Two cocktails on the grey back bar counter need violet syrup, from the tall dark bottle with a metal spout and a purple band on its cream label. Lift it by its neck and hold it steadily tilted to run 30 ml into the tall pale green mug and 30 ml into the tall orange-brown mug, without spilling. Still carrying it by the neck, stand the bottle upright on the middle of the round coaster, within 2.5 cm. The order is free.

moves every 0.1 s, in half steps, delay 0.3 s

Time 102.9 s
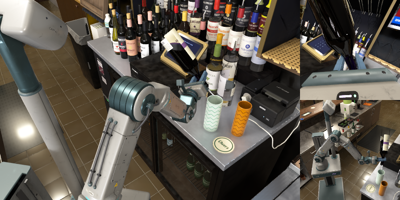C540 R547647465544483588574452454033e485595362

hold
hold
hold
hold
hold
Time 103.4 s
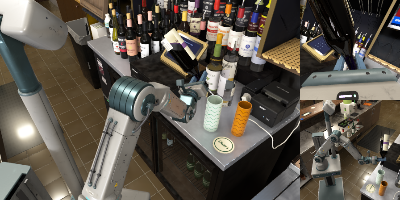C540 R547647465544483588574452454033e485595362

hold
hold
hold
hold
hold
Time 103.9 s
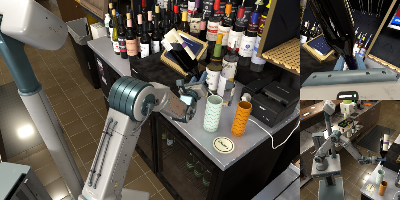C540 R547647465544483588574452454033e485595362

hold
hold
hold
hold
hold
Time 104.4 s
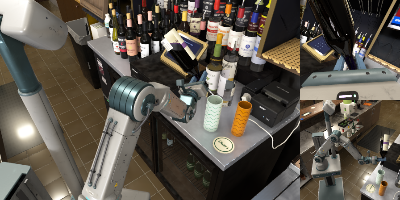C540 R547647465544483588574452454033e485595362

hold
hold
hold
hold
hold
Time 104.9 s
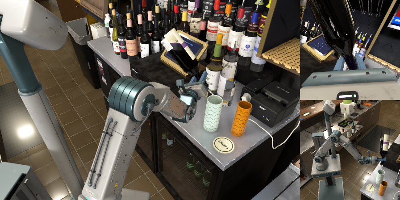C540 R547647465544483588574452454033e485595362

hold
hold
hold
hold
hold
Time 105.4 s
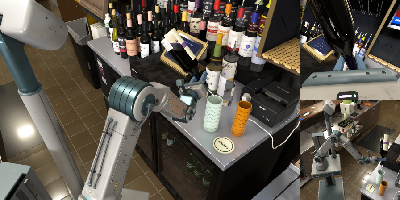C540 R547647465544483588574452454033e485595362

hold
hold
hold
hold
hold
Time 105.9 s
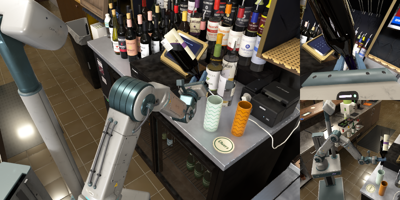C540 R547647465544483588574452454033e485595362

hold
hold
hold
hold
hold
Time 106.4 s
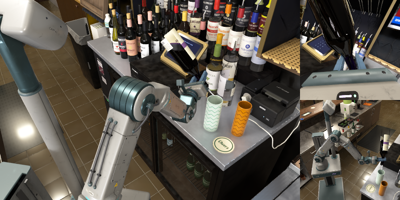C540 R547647465544483588574452454033e485595362

hold
hold
hold
hold
hold
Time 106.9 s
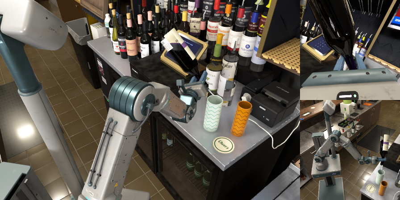C540 R547647465544483588574452454033e485595362

hold
hold
hold
hold
hold
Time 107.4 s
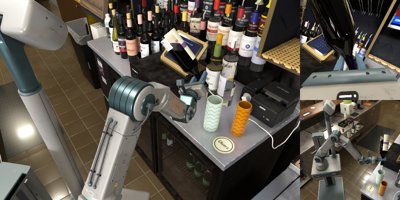C540 R547647465544483588574452454033e485595362

hold
hold
hold
hold
hold
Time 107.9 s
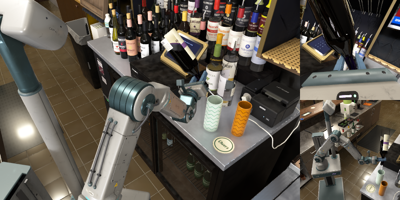C540 R547647465544483588574452454033e485595362

hold
hold
hold
hold
hold
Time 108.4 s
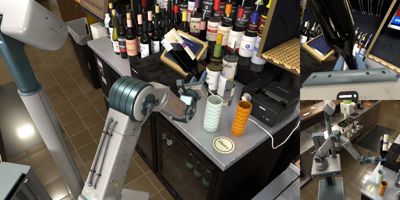C540 R547647465544483588574452454033e485595362

hold
hold
hold
hold
hold
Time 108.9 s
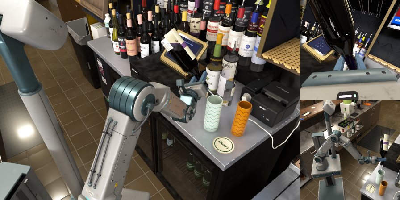C540 R547647465544483588574452454033e485595362

hold
hold
hold
hold
hold
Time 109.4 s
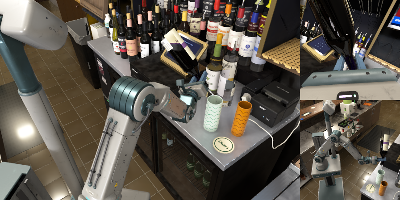C540 R547647465544483588574452454033e485595362

hold
hold
hold
hold
hold
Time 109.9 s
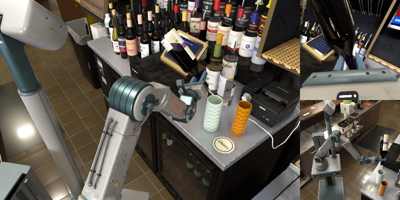C540 R547647465544483588574452454033e485595362

hold
hold
hold
hold
hold
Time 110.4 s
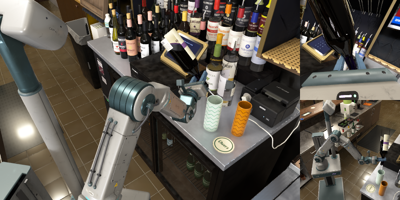C540 R547647465544483588574452454033e485595362

hold
hold
hold
hold
hold
